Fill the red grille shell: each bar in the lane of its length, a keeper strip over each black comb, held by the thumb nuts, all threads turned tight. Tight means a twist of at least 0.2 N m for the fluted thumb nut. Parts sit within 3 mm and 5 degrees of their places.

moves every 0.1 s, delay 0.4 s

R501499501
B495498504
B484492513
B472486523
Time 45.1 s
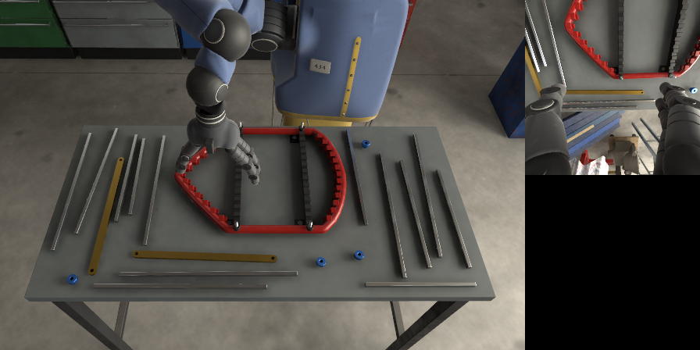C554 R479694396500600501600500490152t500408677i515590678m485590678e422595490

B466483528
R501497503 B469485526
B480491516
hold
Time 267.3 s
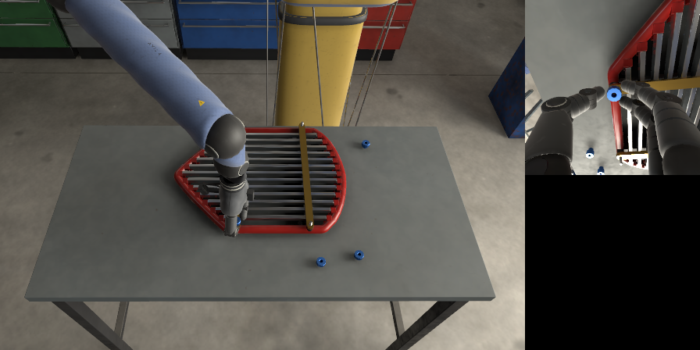C554 R488740388500600500506500600025t500475676i515523678m485523678e412604447

R502498502500449501500
R502499503500449501500
R502498502500448500500e505487495
R502498502500448500500
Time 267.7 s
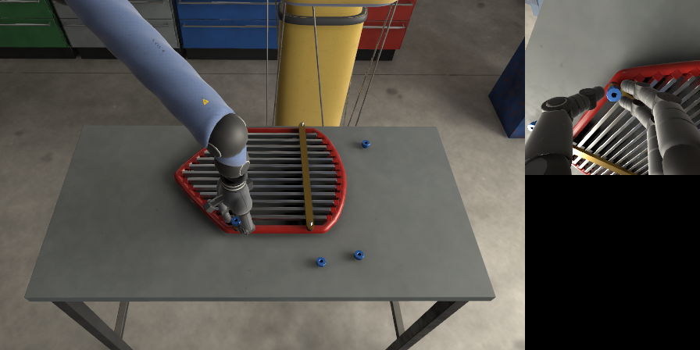C554 R488740388500600500437500577025t500475676i515523678m485523678e414598444

R501498502500449500500e508486493
R501498503500449500500
R500498502500449500500
R500499503500455500500
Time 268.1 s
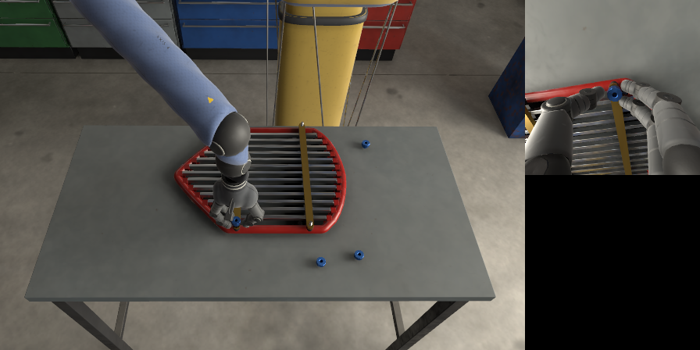C554 R489740389500600500401500513025t500475676i515523678m485523678e417592441

R501498501500474500500
hold
R501499501500499500500
hold
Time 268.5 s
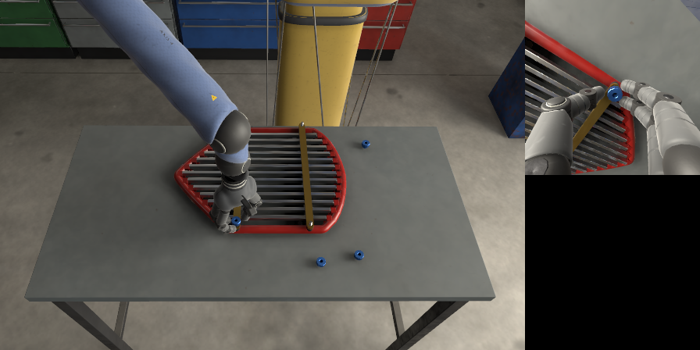C554 R489740390500600500418500442025t500475676i515523678m485523678e420586439

hold
Rt500505500i500494500m500495500
R501498501500501500500
R501498501500502500500t500505500i500494500m500495500
R501498501500504500500t500505500i500499499m500501500
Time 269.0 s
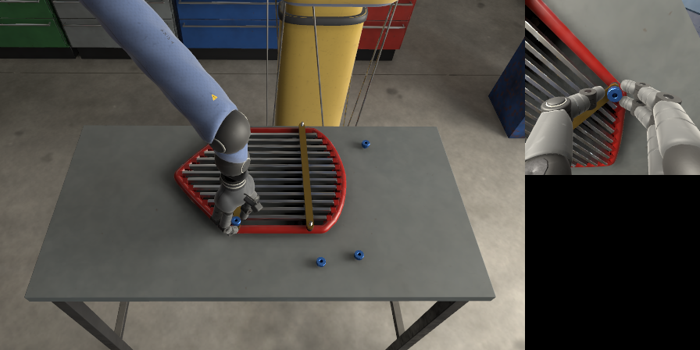C554 R488740390500600500428500431025t500475676i515523678m485523678e421584438

R502498501500511500500t500505498i500495498m500496498e500503500
R502499501500520500500t500514494i500487495m500487495
R501499500500533500500t500520490i500482493m500482493
R501498500500545500500t500517492i500485494m500484494
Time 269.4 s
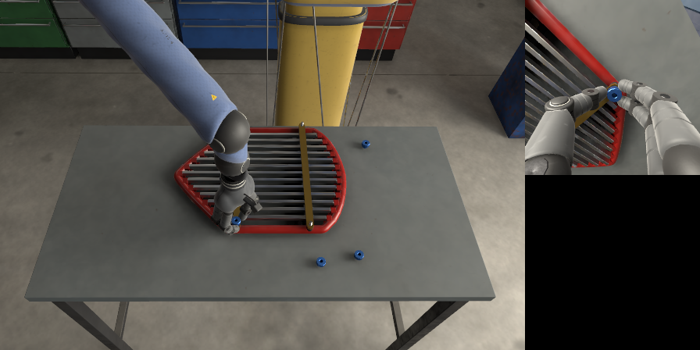C554 R488740389500600500426500432016t500480677i515519679m485520678e420584438

R501498500500550500500t500518492i500484494m500483494e494516505
R501498501500552500500t500520491i500483493m500482493
R501498501500552500500t500520490
R501498501500552500500e494517506
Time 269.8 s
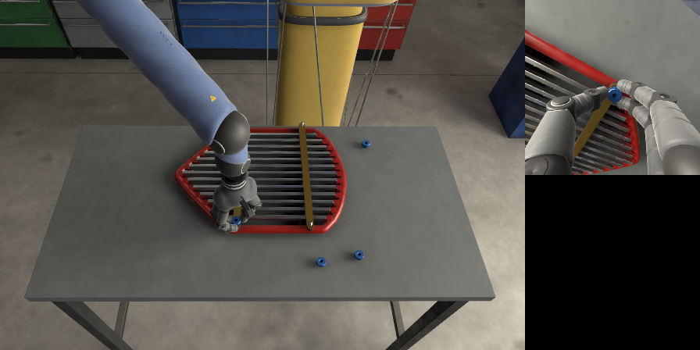C554 R489740389500600500407500463012t500483676i515516678m485518677e419586439

R500498501500552500500t500519491m500484494
R500498501500552500500
R500498501500551500500e496515505
R500498502500551500500
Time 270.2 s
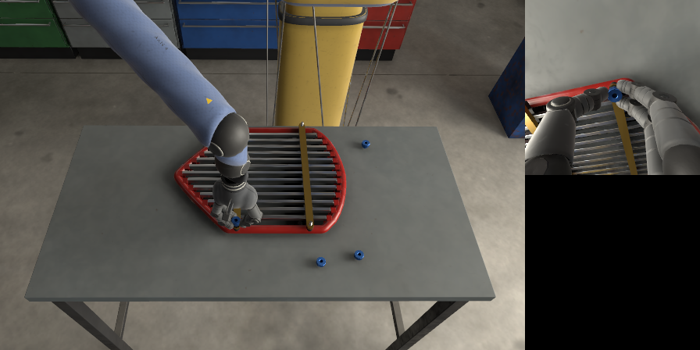C554 R489741388500600500407500537011t500483675i515516678m485517677e416593442

R500498502499552500500
R500498502499552500500e495512506
R500497502500552500500i500485494m500485494
R501498502500552500500
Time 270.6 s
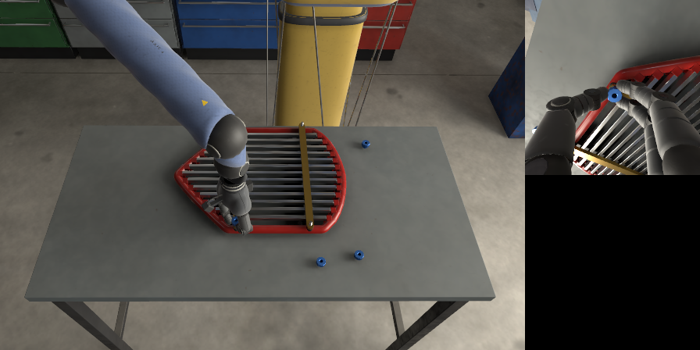C554 R488741388500600500457500590011t500483675i515516677m485517677e414599444

R501498502500552500500
R501497502500551500500e497511505
R501498502500550500500
R501498502500550500500
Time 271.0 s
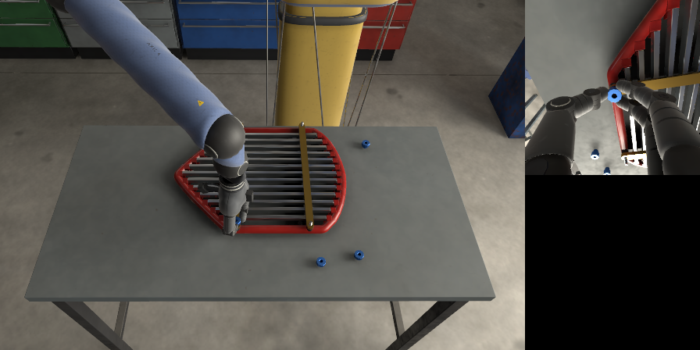C554 R487741388500600500531500595011t500483676i515515677m485517677e412604447

R501497502499550500500
R501498502499549500500e498511505
R501498502500549500500
R501498502500549500500
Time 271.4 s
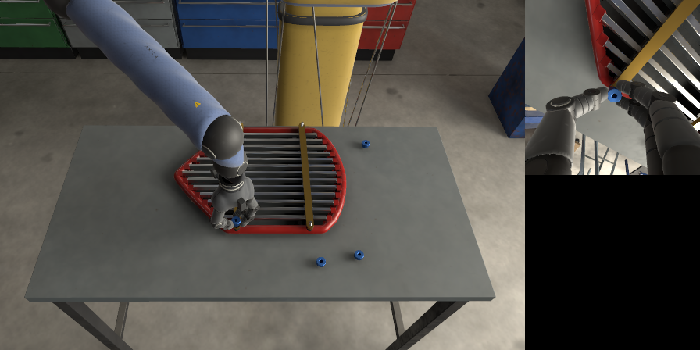C554 R487741389500600500587500549011t500483676i515515677m485517677e411609449

R502498502500550500500e498511505
R502498502499550500500
R502498502499549500500e499509504
R502498502500549500500
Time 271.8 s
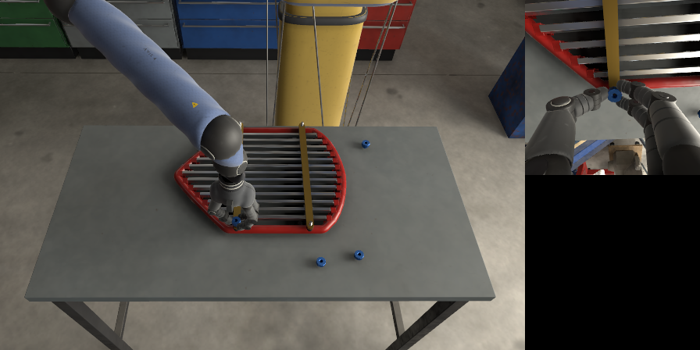C554 R487741389500600500598500479011t500483675i515515677m485517677e409614451

R502498502500549500500
R502498501500549500500e499509504
R502498501500549500500
R502498501500550500500
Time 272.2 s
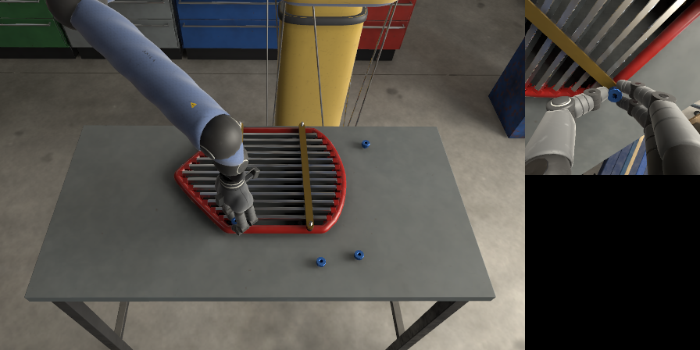C554 R488741390500600500560500420011t500483675i515515677m485517677e409618453

R502498501500550500500e500509503
R501498501499538500500
R501498502500519500500
hold
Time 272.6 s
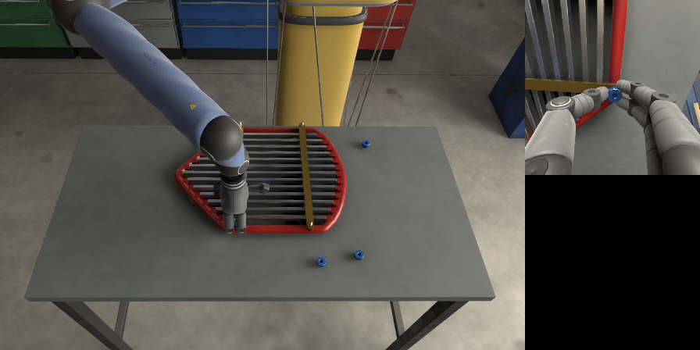C554 R488741390500600500492500400011t500483675i515515677m485517677e409622454

hold
R500497502t500514494i500489496m500489496e500497499
R500496502t500505498i500496499m500496499e499492498
R500496502500498500500t500499500i500501500m500501500e500489496
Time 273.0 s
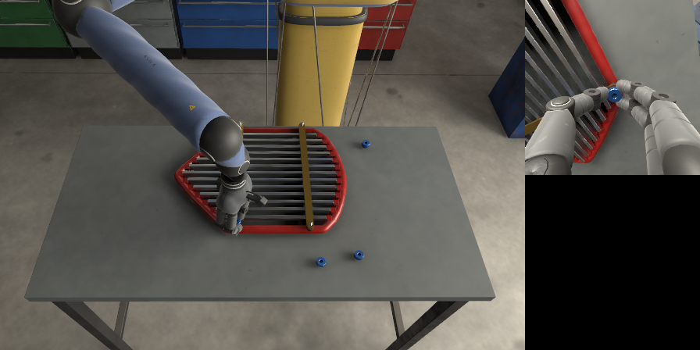C554 R489741390500600500449500414011t500483675i515516678m485517677e409625455

R500497502500495500500t500498500i500502500m500502500e500489496
R500497502500488500500t500497499i500503499m500503499
R500498502500480500500
R500498501500468501500t500498500i500501499m500502500
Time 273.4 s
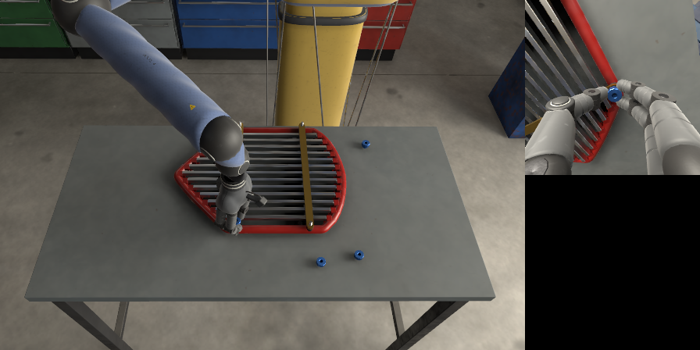C554 R488741390500600500450500414013t500482676i515517678m485518678e409623455

R500498501500457501500t500499500m500501500e501491496
R501498501500451500500
R500499501500450500500i500501500
R500498500500451500500t500499501e500490497
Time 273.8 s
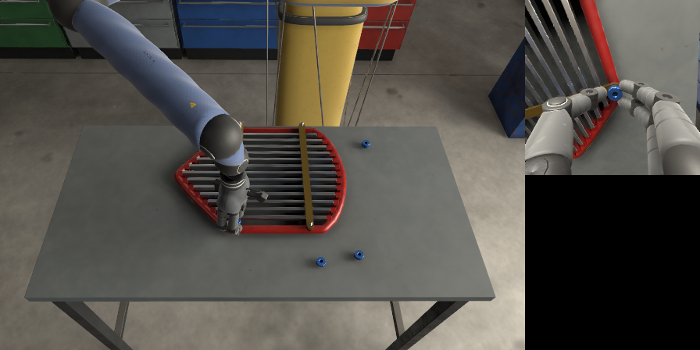C554 R488740390500600500469500405020t500479675i515521678m485521677e409620454

R500498500500451500500t500498501m500501500
R500498500500451500500i500501501m500501501
R500499500500451501500e502492496
R500499500500451501500i500501500
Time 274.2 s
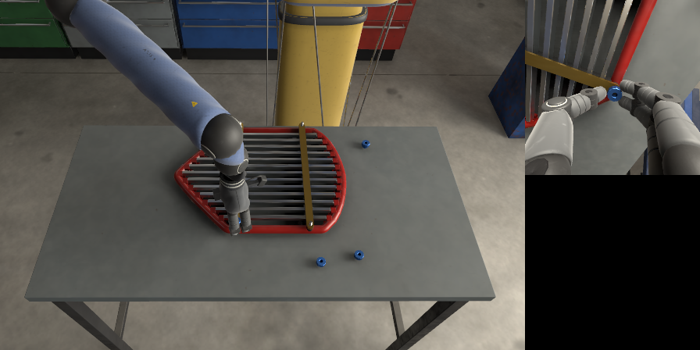C554 R488740390500600500539500408021t500478675i515521677m485521677e409616452

R501498499500451500500e502488495
R500498500500451500500
R501497499500451500500
R501498501500453501500e502498498
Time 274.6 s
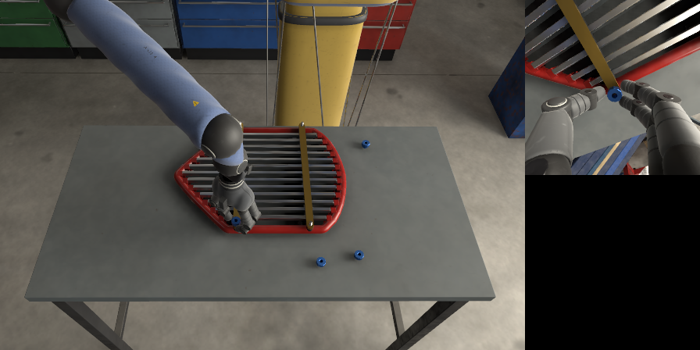C554 R487740389500600500590500456023t500476676i515523678m485523678e409612451

R502499500500454501500
R502498500500453500500
R502498499500452500500e504489494
R502498500500451500500
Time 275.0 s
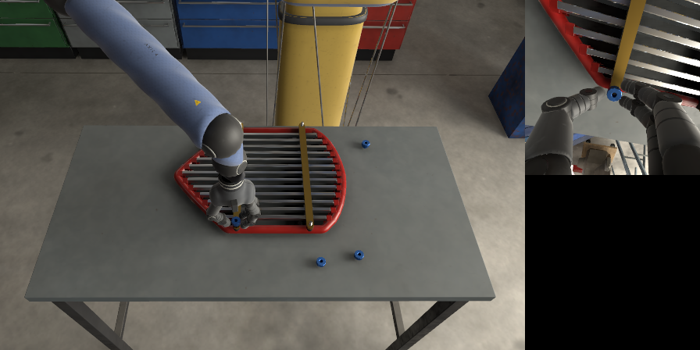C554 R487740389500600500597500526024t500476676i515523678m485523678e410607449

R503498500500449500500
R503498501500448500500
R502499501500449501500e505488494
R502498501500449501500
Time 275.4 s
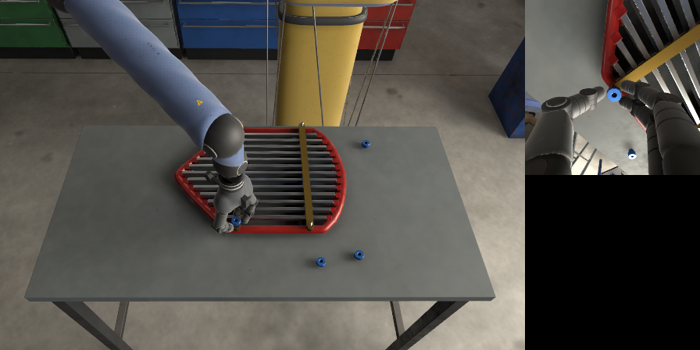C554 R487740388500600500558500582024t500476676i515523678m485523678e411604447

R503498501500448500500e507486493
R503498502500448500500
R502499502500449500500
R502499502500449500500e505488495
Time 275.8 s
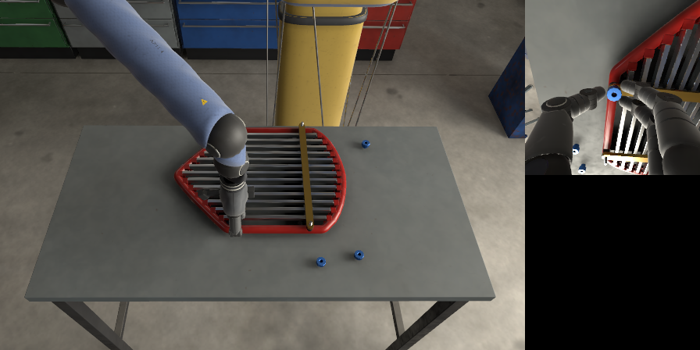C554 R488740388500600500487500599024t500476676i515523678m485523678e414599445

R501498502500449500500
R502498503500448500500
R502498503500448500500e508485492
R501498502500449500500
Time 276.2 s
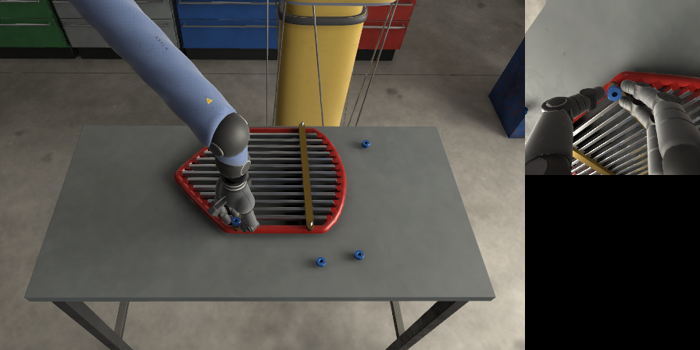C554 R489740388500600500422500563024t500476676i515523678m485523678e416593442

R500498502500449501500
R501498502500449500500
R501498502500456500500e509488494
R500498502500475500500
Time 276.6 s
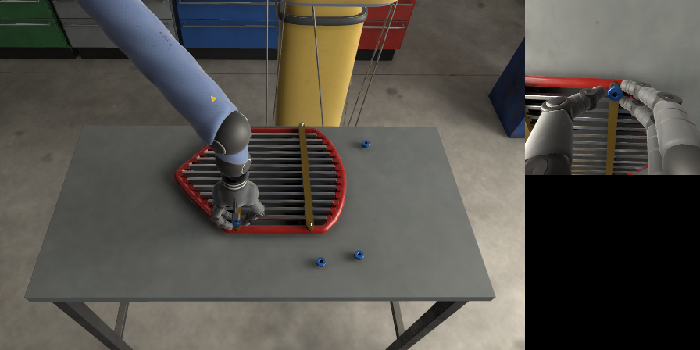C554 R489740389500600500400500492024t500476676i515523678m485523678e419587439

hold
hold
hold
Rt500504500i500496500m500495500
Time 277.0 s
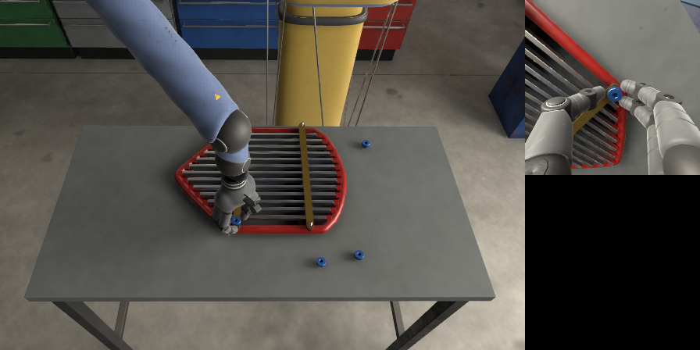C554 R489740390500600500427500432024t500476676i515523678m485523678e423580437

R501499501500501500500e495509503
R501499501500502500500t500504500i500496500m500495500e492513505
R500499501500504500500t500504500i500495500m500499499e493515505
R501499501500511500500t500504500
R501498501500520500500t500503499i500498499m500495499
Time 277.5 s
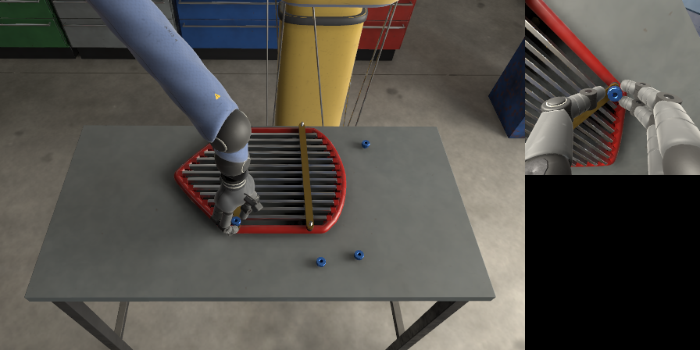C554 R489740390500600500428500431022t500477676i515522678m485522678e423580436

R502498500500533500500t500512495i500491496m500488496
R502499500500545501500t500516493i500488495m500485495
R502498500500550500500t500517492i500487495m500485495
R501498500499551500500t500517492i500486494m500484494e492515507
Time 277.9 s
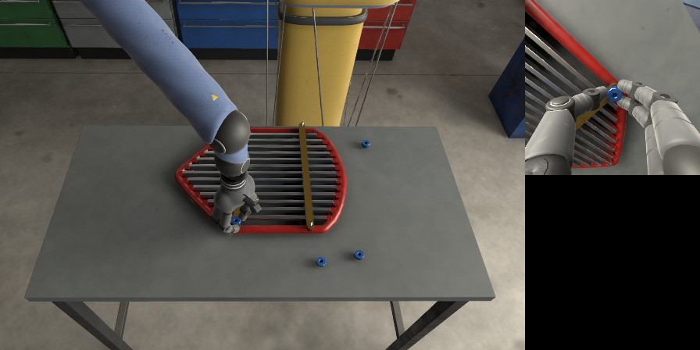C554 R488741390500600500423500437014t500482676i515518678m485519678e420584438

R500498500499552500500t500518491
R501498500500552500500m500485494
R500498500500551500500t500517492i500487495m500486494
R500498501500551500500e496515505
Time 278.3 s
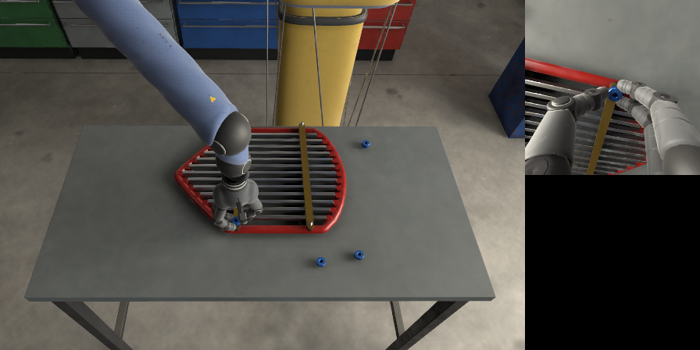C554 R489740389500600501400500490011t500484676i515517677m485517678e418590440

R500497501499552500500
R500498501499552500500
R500498501500551500500e496513505
R500498502500551500500
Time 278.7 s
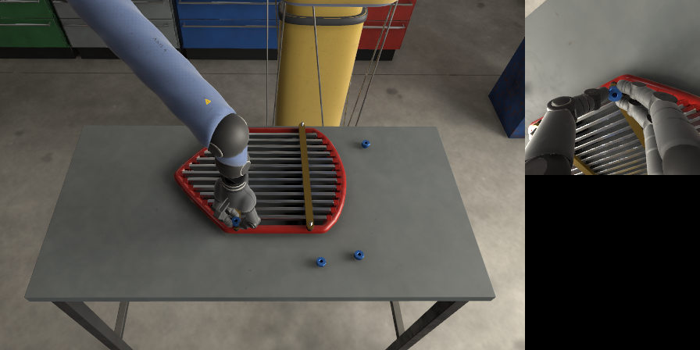C554 R489741388500600500421500561010t500483676i515516677m485516678e415596443

R500498502500552500500
R500498502500552500500e496513506
R500498502500551500500t500519491m500486495
R500498502500550500500e498507503
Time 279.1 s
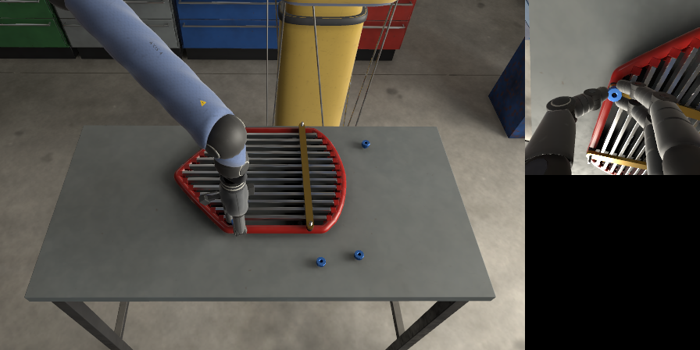C554 R488741388500600500484500599010t500483676i515516677m485516677e413602446

R500497502500548500500e498502502
R501497503500546500500
R501498503500547500500
R501498503500548500500e498512505
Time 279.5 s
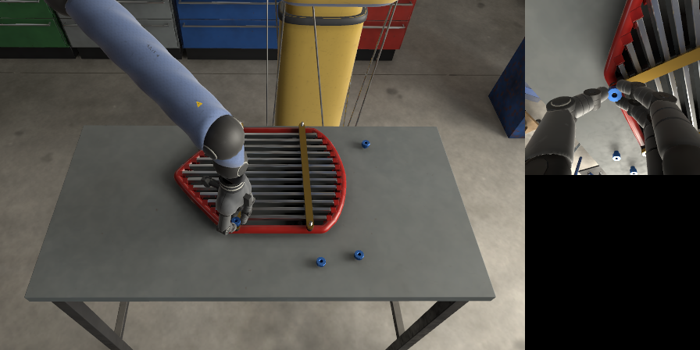C554 R487741388500600500556500583010t500483676i515516677m485516677e411607448

R501498503500549500500
R502498503500549500500
R502498503500549500500e498509504
R502498503500549500500
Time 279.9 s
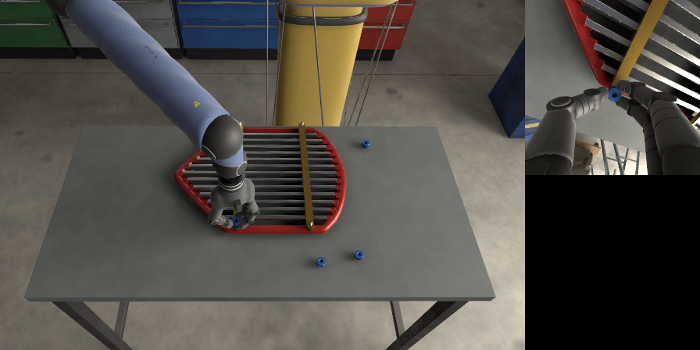C554 R487741389500600500596500528010t500483676i515516677m485516678e410610450

R502498502500549500500
R502498502500549500500
R503498502500550500500e500510503
R503497502500550500500
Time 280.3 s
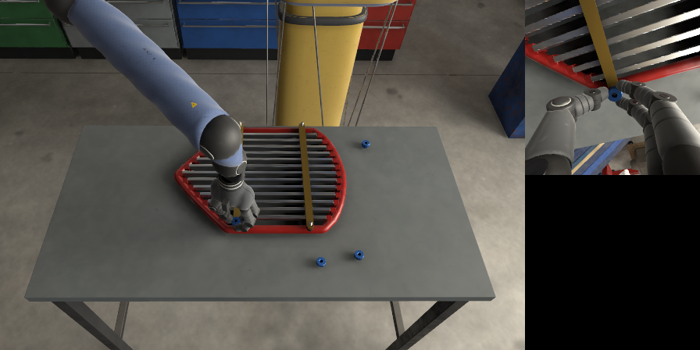C554 R487741389500600500591500458010t500483675i515516677m485516678e409614452

R503498501500549500500
R502498501500549500500e501508502
R502497501500549500500
R502498501500542500500
